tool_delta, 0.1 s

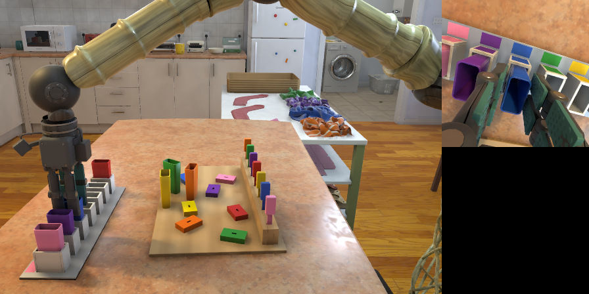R -301 369 694, 0 100 0, 0 0 100, 31. Base. Camera 454, 0 34 94, 100 -1 0

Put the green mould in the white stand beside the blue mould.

R500500472500500500500 B500500500
